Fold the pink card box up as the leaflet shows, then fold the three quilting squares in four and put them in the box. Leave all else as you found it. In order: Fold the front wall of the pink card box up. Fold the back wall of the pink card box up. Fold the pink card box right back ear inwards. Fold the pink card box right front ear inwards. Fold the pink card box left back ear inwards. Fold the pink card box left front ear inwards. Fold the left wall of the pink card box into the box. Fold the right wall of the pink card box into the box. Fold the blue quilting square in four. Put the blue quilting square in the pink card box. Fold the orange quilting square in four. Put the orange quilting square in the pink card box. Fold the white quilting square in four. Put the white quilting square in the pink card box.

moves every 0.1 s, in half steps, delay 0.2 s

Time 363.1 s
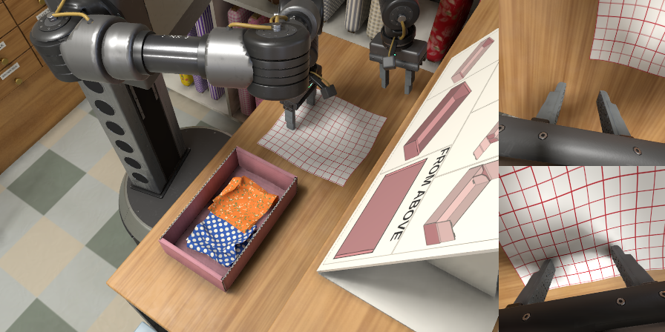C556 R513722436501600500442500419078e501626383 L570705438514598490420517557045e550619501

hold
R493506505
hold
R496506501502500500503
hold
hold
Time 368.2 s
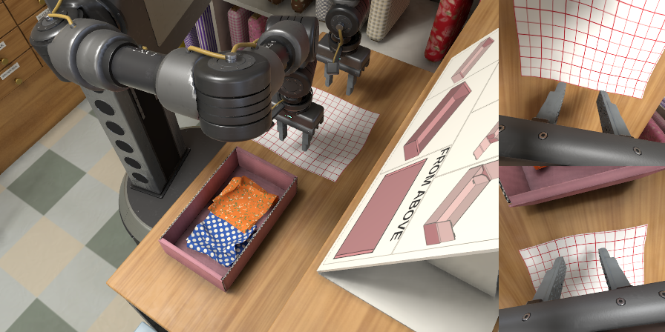C556 R509709405500600500419500558045e485614355 L537710444500600500419500558045e549616499

hold
hold
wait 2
R500510498 L500512502
R498522498 L498524502
R499534496500498500500 L496534501500498500500
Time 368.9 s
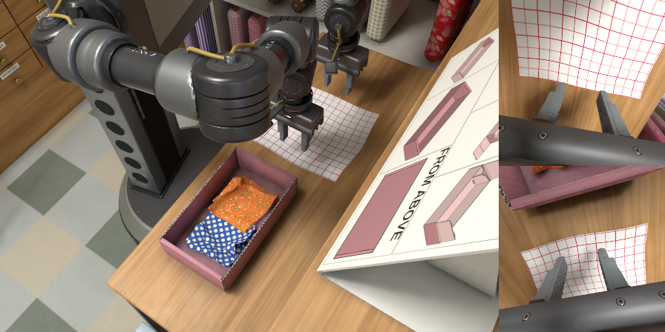C556 R509710405500600500419500558045e485615355 L537710445500600500419500558045e549616499

R499536496 L496536499
R499536496500498500500 L498536502500498500500
R498530498 L498530502500498500500
R498526500 L498524502
R500520500 L498520500
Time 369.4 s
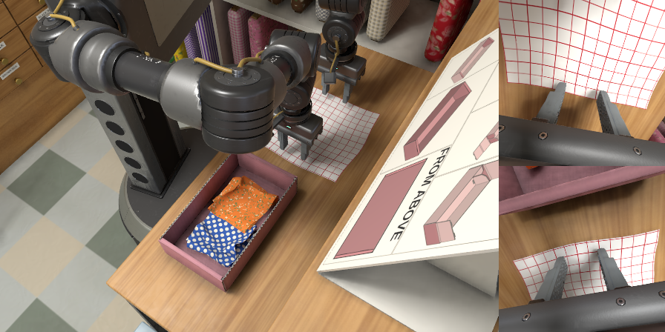C556 R508718404500600500418500557045e486621355 L536718445500600500418500557045e549623498

R500516500 L500516500
R500514500 L500514500
R500512500 L500510500
R500508500 L500508500
R500506500
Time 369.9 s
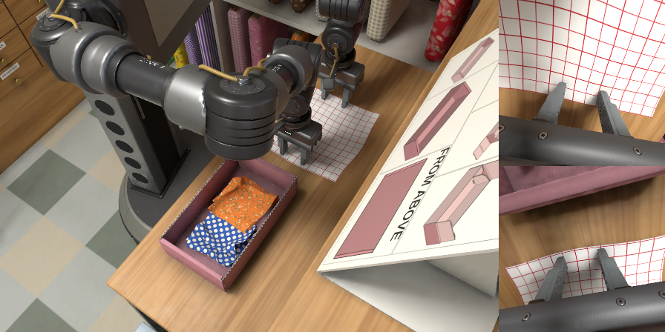C556 R508722404500600500418500557045e487624355 L536722445500600500418500557045e550625498

hold
R500506500500500500495 L500508500500500500495
hold
hold
R500506500 L500508500
R500506500500500500495 L500508500500500500494
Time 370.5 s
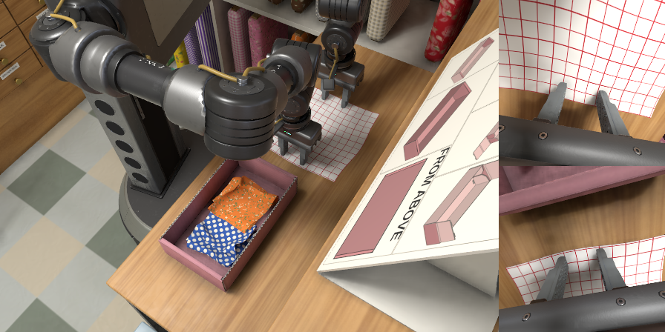C556 R508722404500600500418500557040e487624355 L536722445500600500417500557041e549626497

hold
R502506498 L502508500
hold
R502506498500500500495 L502508500500500500495
R500506500
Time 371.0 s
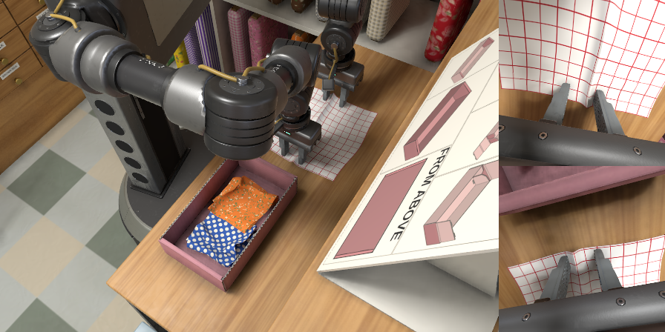C556 R508722404500600500418500557030e487624355 L536722445500600500418500557030e549626497

hold
hold
hold
R500506500500500500495 L502508500500500500494
hold
R502506498
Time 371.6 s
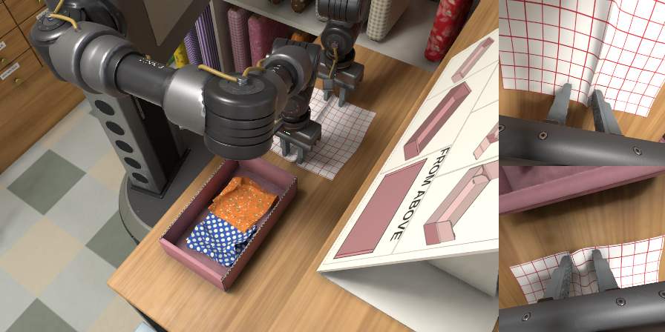C556 R508722404500600500418500557026e487624355 L536722445500600500417500556025e549626497

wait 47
R500506498500500500494 L502508500500500500495
R500506500
L500508500
hold
hold
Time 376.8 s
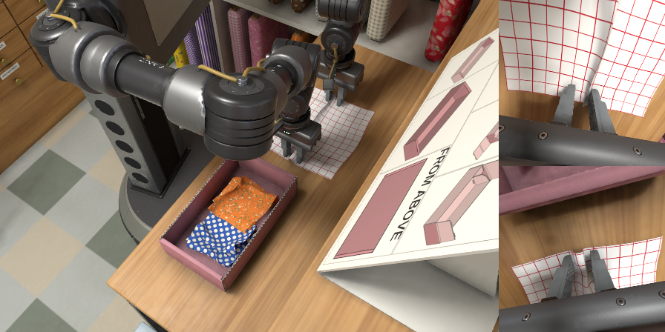C556 R508722404500600500418500557020e487624355 L536722445500600500417500556020e549626497

hold
R500506498500500500495 L502508500500500500495
R502506498
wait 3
R500506498500500502495 L502508500500500502494
hold
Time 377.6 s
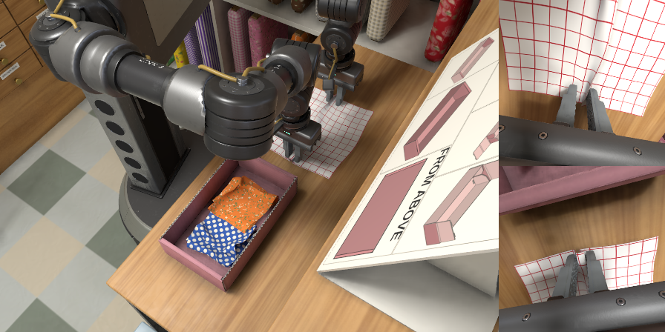C556 R508722404500600500418500557015e487624355 L536722445501600500417500556016e549626497

R500506500
R500506500500500500500 L500508500
R500506500500500500497 L500508500500500500497
R500506498502500500497 L502508500
R500506498500500500497 L502508500
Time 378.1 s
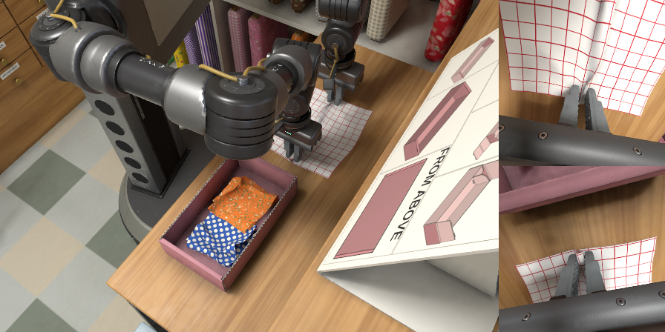C556 R508722404500600500418500557010e487624355 L536722445500600500417500556006e549626498

hold
hold
hold
R500506498500500500495
R500506500
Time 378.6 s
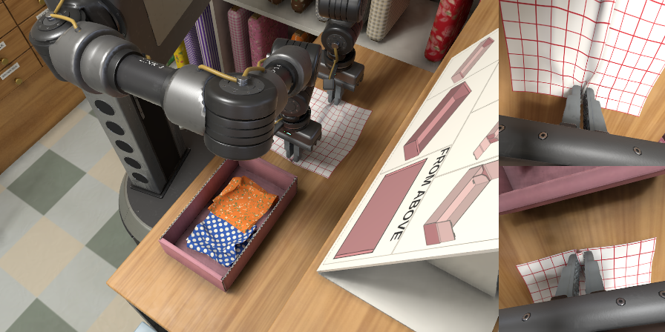C556 R508722404500600500418500557009e487624355 L536722445500600500417500556006e549626498

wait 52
R500502498 L502502500
R500496498e500490502 L502498500
R500490498 L502492500500500500495
R500484500 L502484500e498482500
R500480500 L500480500
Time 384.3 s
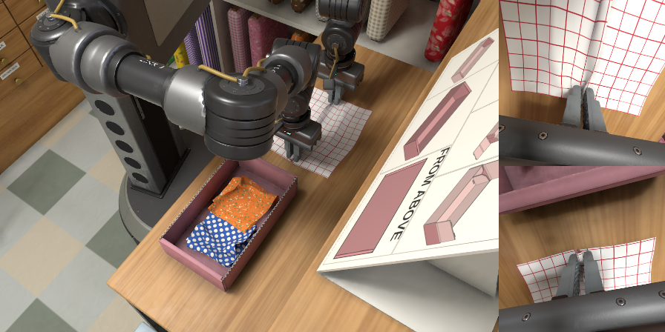C556 R509721404500600500418501557008e487623355 L536721445500600500417500556003e549625498

R500478500 L500480500
R500478500 L500480498
R500478500 L502478498500502500500
R500478498500502502500 L502478500
R502476498 L502478500
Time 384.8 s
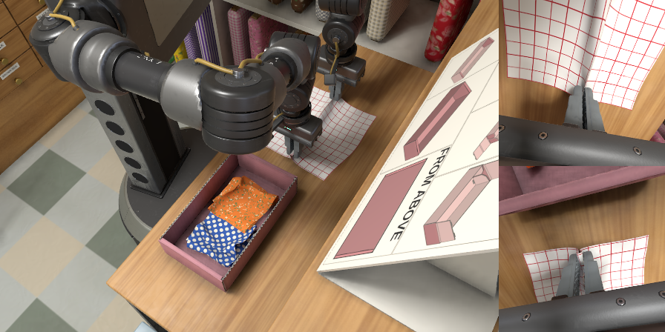C556 R509716404500600500418500557008e486619355 L537716445500600500418500557002e549621498

R502476498 L502476498
R504474499 L503474496
R504474499 L505474497
R505472497 L505472497
R505472495 L509470495
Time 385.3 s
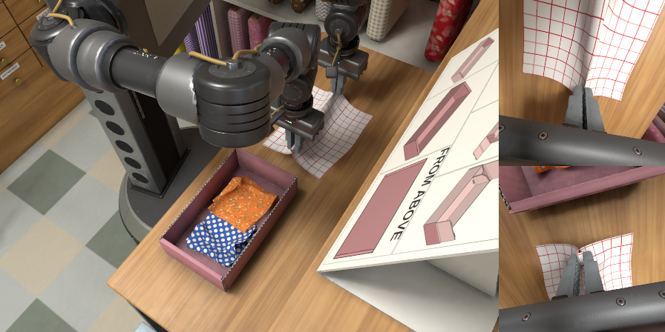C556 R509710403500600500418500557008e485615354 L537711444500600500418500557002e549617499

R507470495 L509468495
R507470495 L509470493
R509468495 L509470493
R509470493 L511470492e490470497
R511472494e490476499 L511472492e488464496
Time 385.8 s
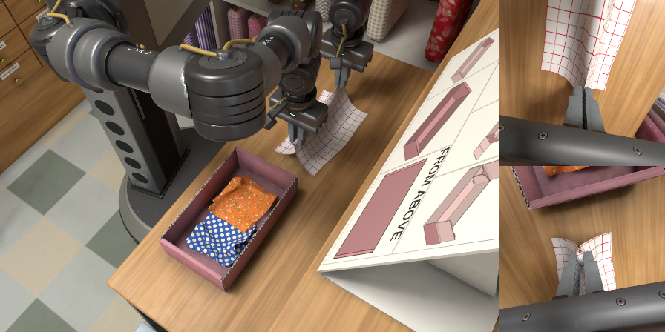C556 R511703402500600500418500557008e483610354 L539704443500600500418500557002e548612499

R511474494e490476499 L511472492500502500500e489464494
R511474492500502500500 L511474492e488468496
R511476492 L513476492
R516476490 L514478490
R516478488e494480501 L518478489
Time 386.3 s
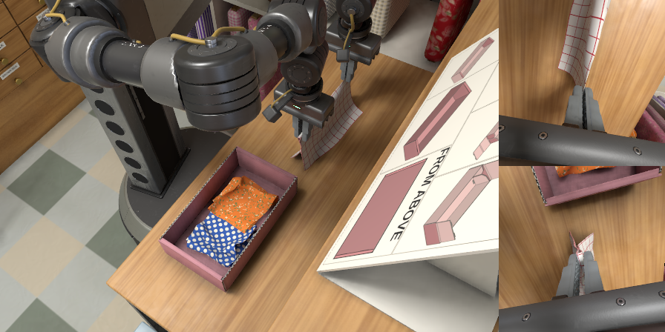C556 R513697400500600500419500558008e481605354 L542697441500600500418500558002e545605498

R518480487e493476503 L518478487
R518480487e493470507 L520480487
R518482489e493474507 L518482487
R516484490e493478505 L516484490
R513488492 L513488492
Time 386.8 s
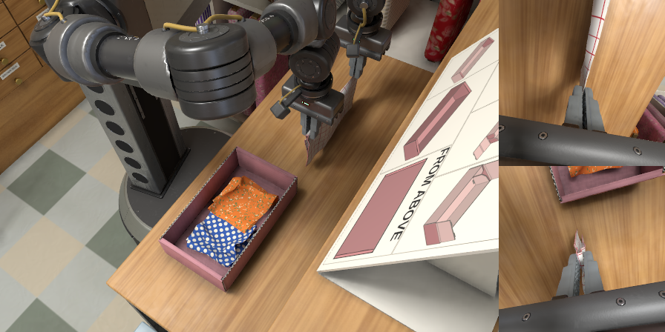C556 R517692397500600500419500558008e480599355 L546692438500600500418500558002e543602496

L507492495
R502496498
L500500500
hold
hold
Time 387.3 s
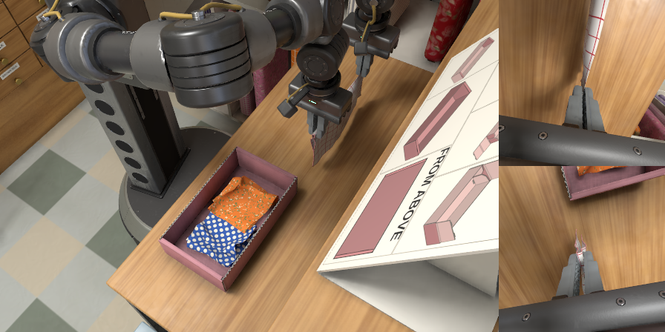C556 R520690396500600500419500558008e479598356 L548690437500600500418500558002e543601495

hold
hold
hold
hold
hold
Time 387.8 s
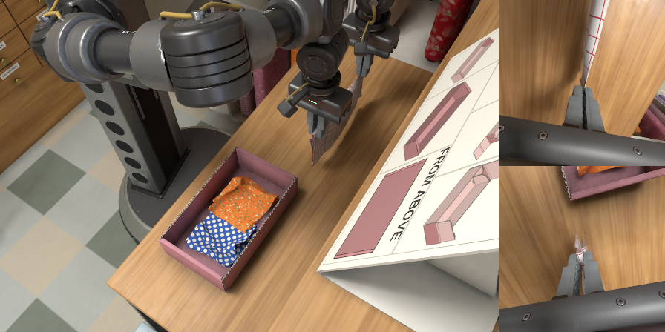C556 R520690396500600500419500558008e479598356 L548690437500600500418500558002e543601495

hold
hold
hold
R500500500
hold
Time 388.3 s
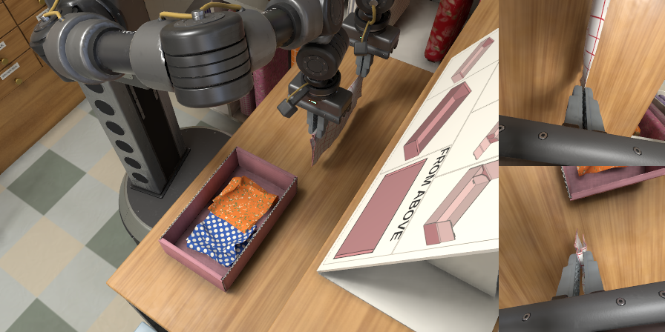C556 R520690396500600500419500558008e479598356 L548690437500600500418500558002e543601495

R498506502500500498500 L498506502498500498500
R495514503499500496500 L497514504497500495500
R493522503497500493500 L495522503497500495500
R493524505495500493500 L493524505497502493500
R493526505495500493500 L491526505495502493500
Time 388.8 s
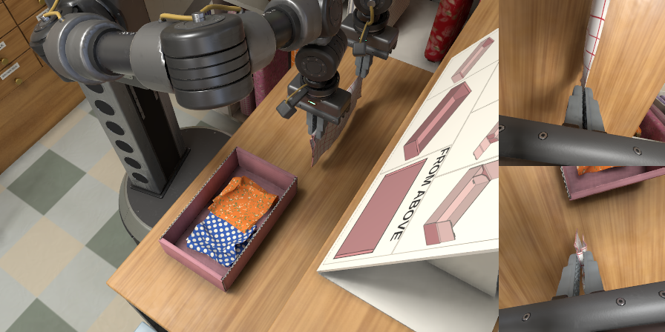C556 R519691396501600499419501558008e479599355 L548692437502600499418502558002e544602496

R491526507495500493500 L489526506495500493500
R487526508495500493500 L489524508493500493500
R484524512495500493500 L484524512493500493500
R480522515493500491500 L480522515493500491500
R477522517493500491500 L475522517493500491500
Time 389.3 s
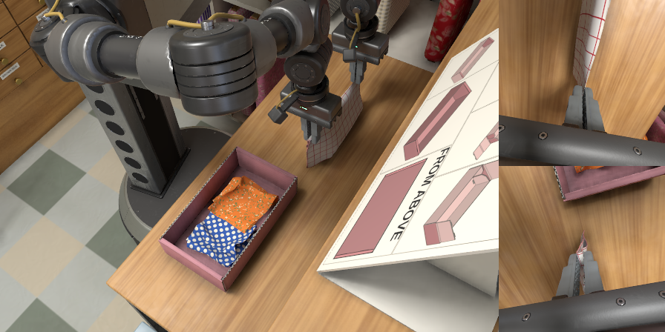C556 R517698398507600495419509558008e482602356 L546698438507600495419509558002e546606499

R475522517493500491500 L475522517493500491500
R475524518493500491500 L475524518493500491500
R475524518493500491500 L475526518493500491500
R475526518494500489500 L475526518494500489500e502510498
R475528518494500489500 L475528517494500489500e503510496
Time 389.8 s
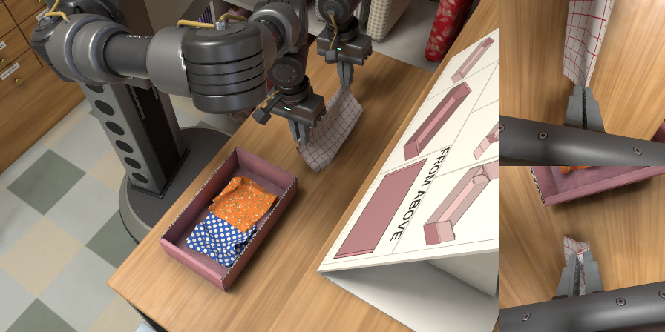C556 R512703402515598489420518557008e485605360 L540704442515598489420518557002e548609502

R475528517492500489500 L475528517494500489500e501514492
R476528515491500491500 L477528517493500491500e503516494
R477526517493500491500 L477526517493500491500
R477526517493500491500e530504559 L478526515493500491500
R480524515493500491500e528492571 L478524515493500491500
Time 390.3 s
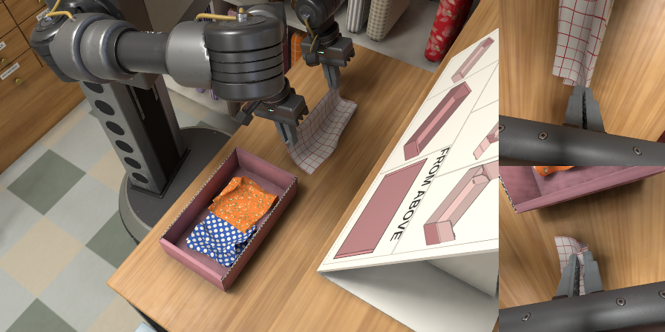C556 R506710406523596484422528556008e492609369 L535710447523596484422528556002e548612500

R480522515495500493500e524496570 L480524515493500491500
R479522517495500493500 L482522515495500491500
R480522515495500493500 L482522515495500493500
R480520511495500493500 L482520511497500493500
R484516510 L484518512497500493500
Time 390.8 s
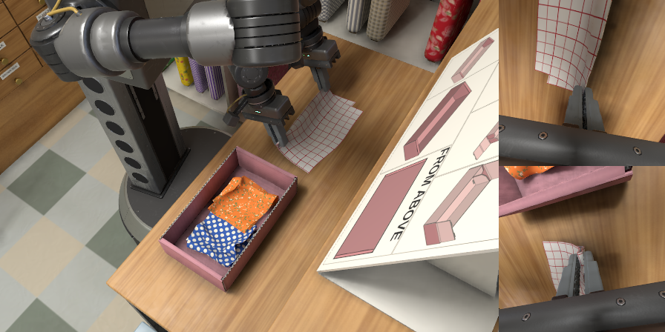C556 R500716410530593479424537554008e498611385 L529716450530593478424537554002e548617496

R486514510497500495500 L487514508497500495500
L491506505
hold
hold
hold
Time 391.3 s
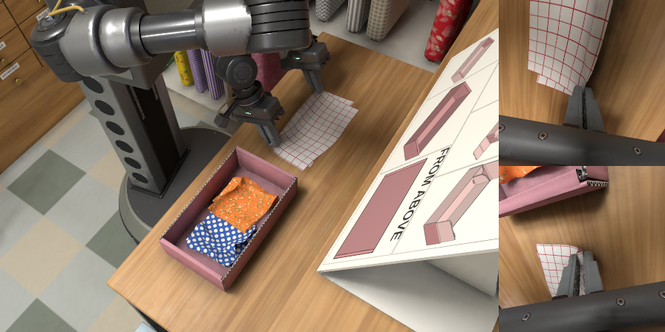C556 R498719412533591476426541553008e501614393 L526719452533591476425540553002e547620493

L500500500500500500510
L500500500500500498506
R500498502500500500510 L500500500500500498512
L498498500
R498498500500500500516 L500496500500500500510
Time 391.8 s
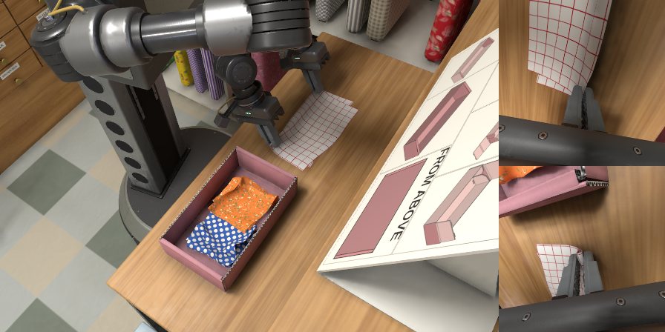C556 R498719412533591476426541553008e501614393 L526719452533591477426541553012e546620492

R498496500 L500496502
R498494502 L500494502
R497488504502500502500 L495490503502500502500
R495482505505498507503 L493484503503500507504
R491472507506498511500 L491476507506500511500
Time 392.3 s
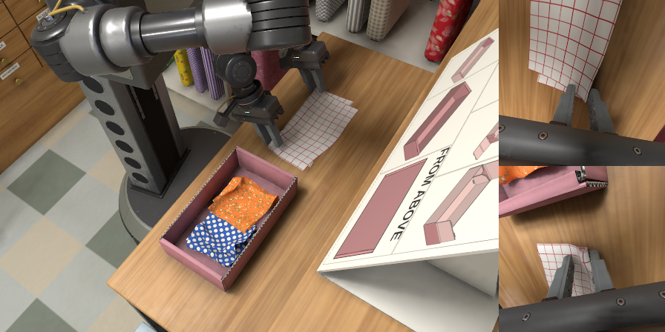C556 R497718412533591477426541553024e501613393 L526718453533591477426541553020e546619492

R489468508508498513500 L489468506510500514500
R491468509508496513500 L489466508510500514500
R493474507508496513503 L491470507508500511504
R495482505504494511500 L495478503507500509500
R499490504503492509500 L502480498505500507503
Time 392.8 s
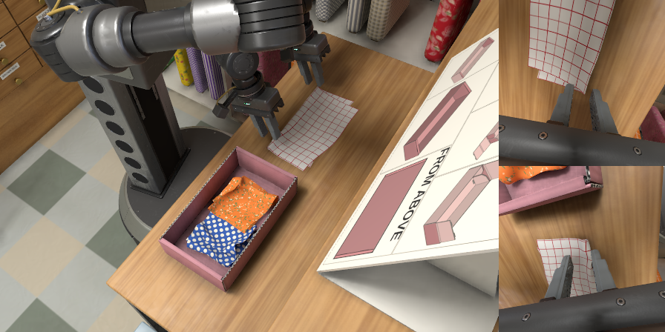C556 R495711414525595482421531553030e496605383 L524712454525595482422531555029e547612497

R502494502501490508500 L509484495503500505500
R504494501499488508504 L513486492501500504503
R506496501499484506500 L518486487502500502500
R508496501499480506503 L523486483502500502503
R510496503497478506500 L527488482502500502500
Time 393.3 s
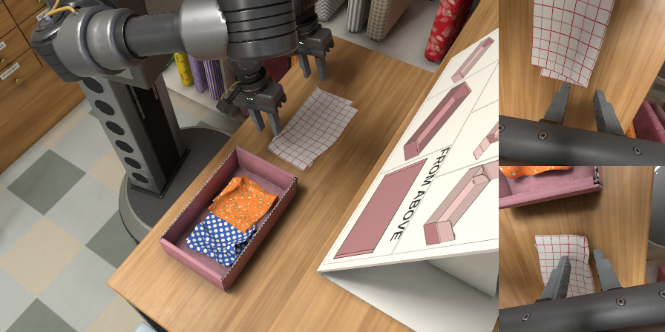C556 R496709414519597485415524547034e494604379 L525708453520597485421525556034e547609501

R510496503497478506503 L529490480502500502503
R512498504497476506500 L533490481502500502500
R512498502499476506500 L535490481502500502503e499492504
R512498502497474506500 L536490479
R514496504497472506506 L536490479502500502504
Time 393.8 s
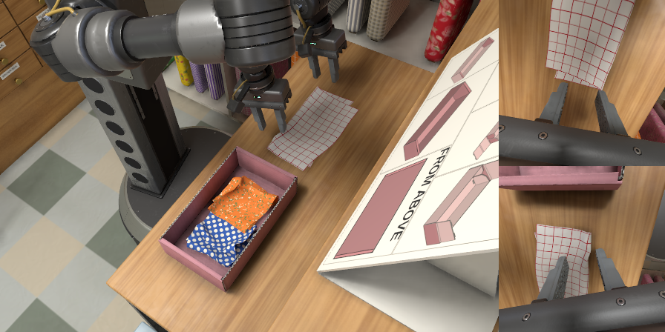C556 R498708415517598487406520528040e493604376 L533705448518598487421522557043e548608503

R513498506497472506500e497494495 L535492481
R515498506499472506503 L535492483500500500503
R515500506499472506500 L535492483
R515498506499472506503 L533492485500500500503
R515498506499472506500 L530494486
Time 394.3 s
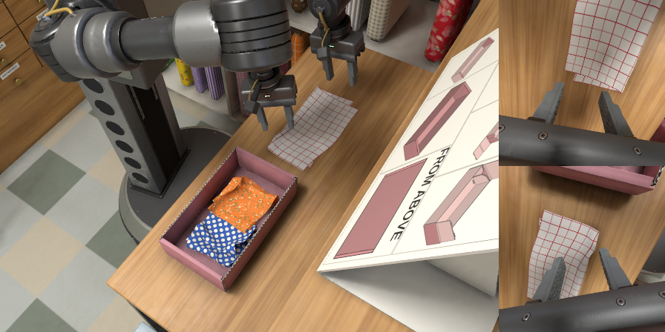C556 R501708416515598489401515505049e493604375 L541703443517598488421521557050e547607503

R515498506499474506504 L530494488500500500503
R515500506499474506500 L532494491
R515500508499474506504 L532492491500500500504
R517502511499472506500 L534492491
R519502511501470506505 L536492491498500500503
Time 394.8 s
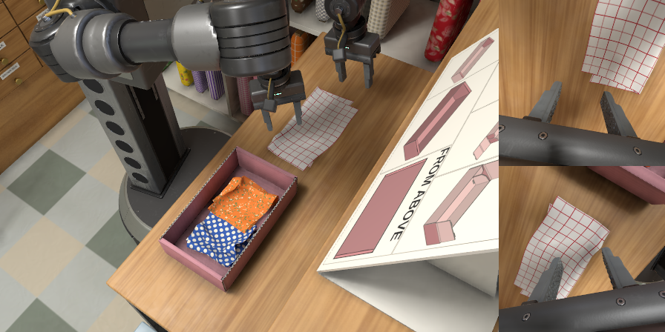C556 R505708417512599492402510483060e492605373 L549701440517598488421521557060e547607502

R521502511501468504500 L537494493
R523500511501468506505 L537494493500500500504e498496498
R524502514501466506500 L537494493e497494493
R524502516501468506505 L535492493500500500503e497494493
R522502513501468504500 L535494493
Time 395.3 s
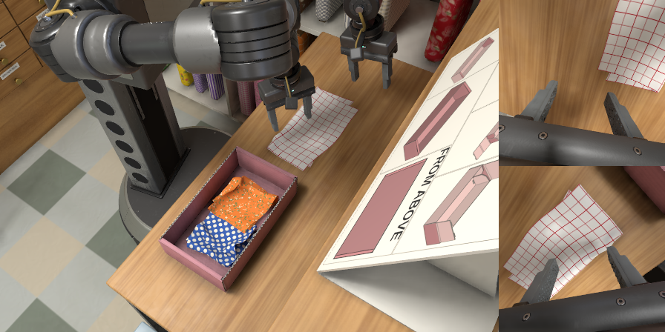C556 R510708420508600495409505458070e493606374 L557700438517598488420520557067e547607502

R520502513501468504505 L533494493500500500503
R520502513501468506500 L533494495
R522502513503468507504e504498515 L533494495500500498503
R522502513503470507500 L531496495
R520500513501474504504 L527496496
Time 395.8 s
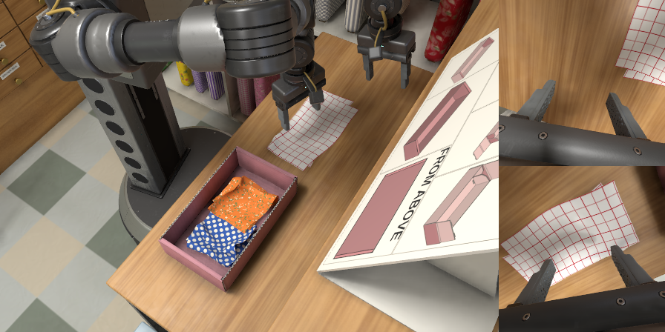C556 R515709423505600498422502438084e494607376 L565698437516598488420520557076e547607501

R517500511501476504500 L525496498
R515502510501478504500 L523496497500500500504
R513502508502480502500 L521496497
R511502508500484502500 L517496496
R508500503500490502500 L510498498
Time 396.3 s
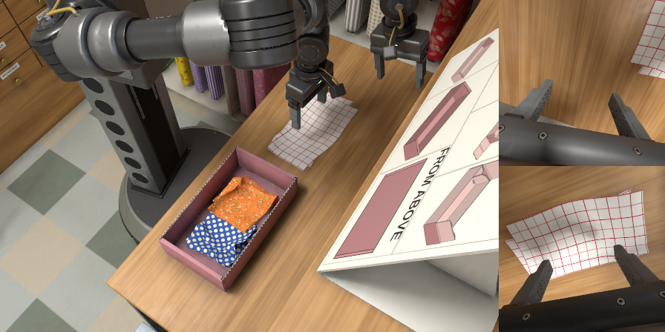C556 R519709426501600500438500421088e495607379 L572697436517598488421521557080e547608500

R502500502500496500503
hold
hold
hold
hold
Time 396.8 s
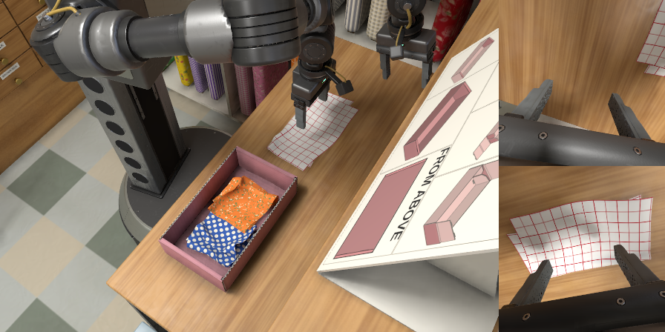C556 R520709426500600500442500419091e496607380 L573697435517598488421521557080e547608499

hold
hold
hold
hold
hold
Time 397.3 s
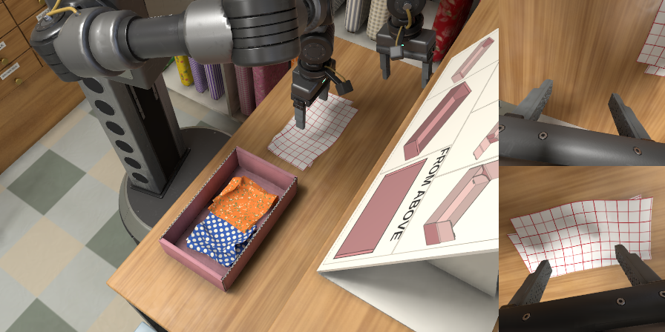C556 R520709426500600500442500419091e496607380 L573697435517598488421521557080e547608499

hold
hold
R500506498
R502514498
R503524496
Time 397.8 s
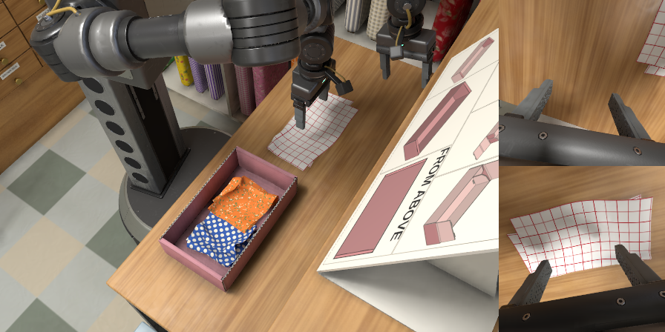C556 R520709426500600500442500419091e496607380 L573697435517598488421521557080e547608499

R503528496
R503528496
R503526496
R502526498
R502522498
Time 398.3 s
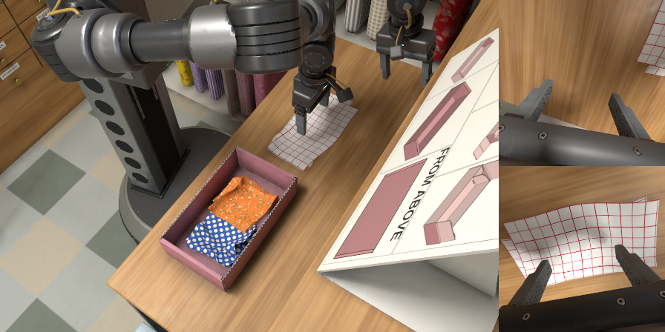C556 R521715426500600500442500419091e497612380 L573697435517598488421521557080e547608499

R502520500500500500500
R500516500
R498516500
R500512500
R500512500
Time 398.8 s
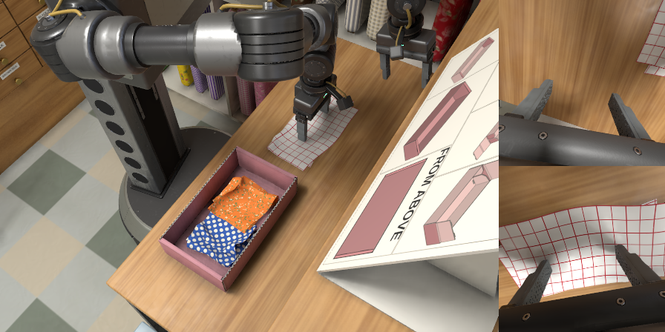C556 R521720425500600500442500419091e498616380 L573697435517598488421521557080e547608499

R500508500
hold
R498506500500500500495
hold
hold
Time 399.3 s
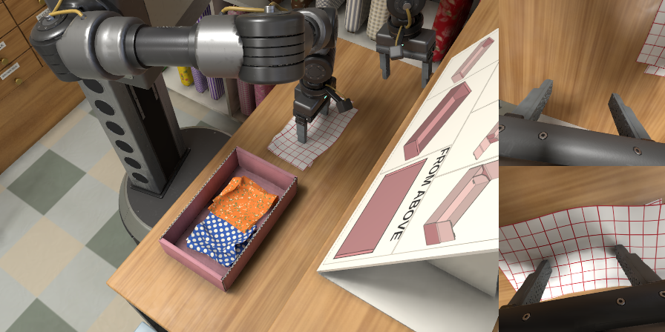C556 R521722425500600500442500419091e498617380 L573697435517598488421521557080e547608499

hold
R500506500500500500493
hold
hold
R500506498
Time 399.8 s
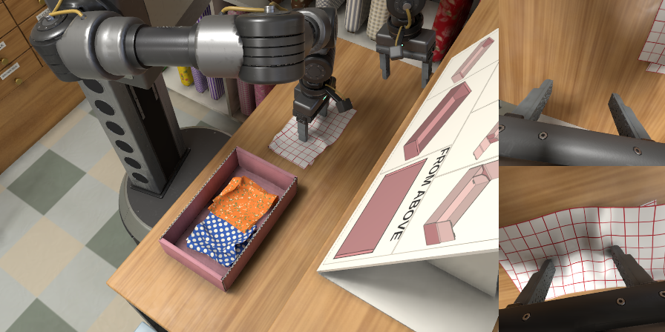C556 R521722425500600500442500419080e498617381 L573697435517598488421521557080e547608499

R500506498502500500494
hold
R498506500
R500506500500500500493
hold
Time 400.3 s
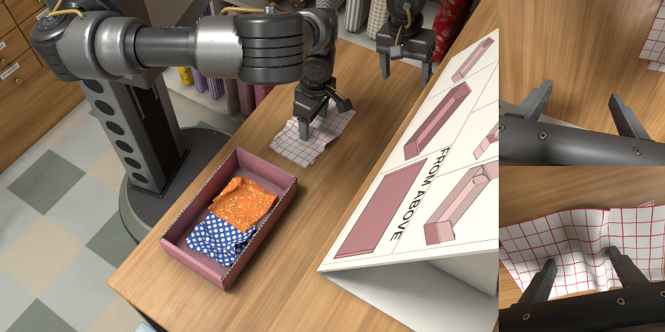C556 R521722425500600500442500419074e498617380 L573697435517598488421521557080e547608499

hold
hold
R500506500500500500494
hold
hold
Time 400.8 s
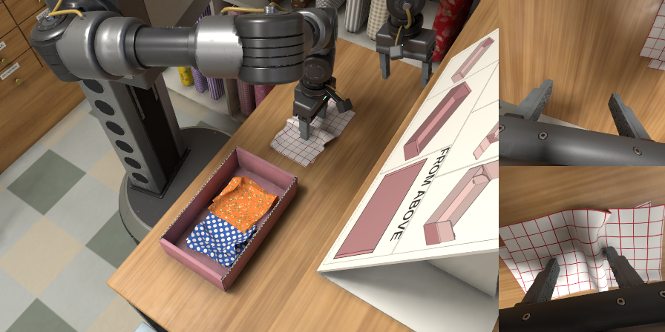C556 R521722425500600500442500419061e498617380 L573697435517598488421521557080e547608499

hold
R500506500500500500494
hold
R500506498
hold
R500506498500500500493
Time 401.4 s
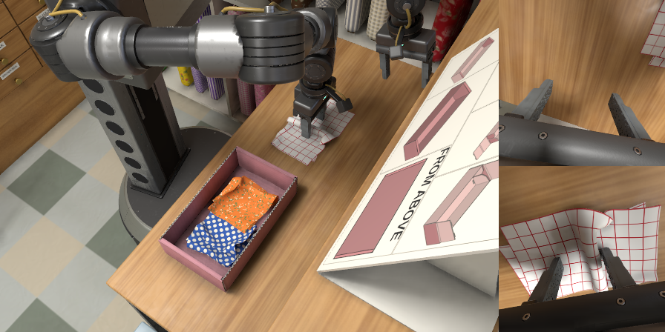C556 R521722425500600500442500419056e498617380 L573697435517598488421521557080e547608499

R500506500
R498506500
hold
R500506500500500500494
hold
R500506498
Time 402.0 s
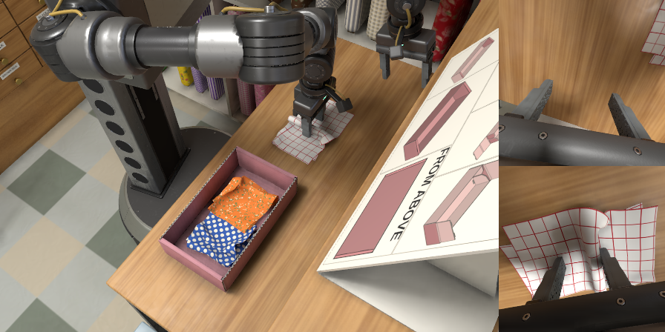C556 R521722425500600500442500419043e498617380 L573697435517598488421521557080e547608499

hold
R500506498502500500493
R500506500
R498506500
hold
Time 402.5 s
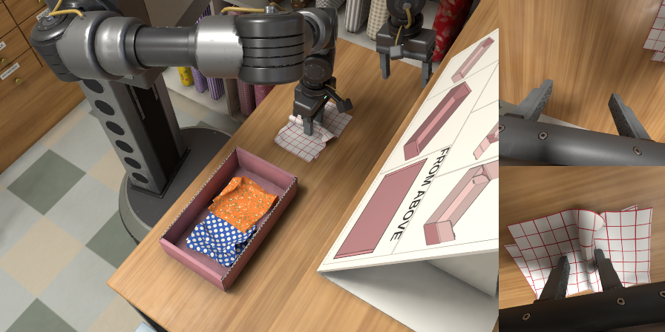C556 R521722425500600501442501419036e498617380 L573697435517598488421521557080e547608499

R500506500500500500494
hold
hold
hold
R500506500500500500493
hold
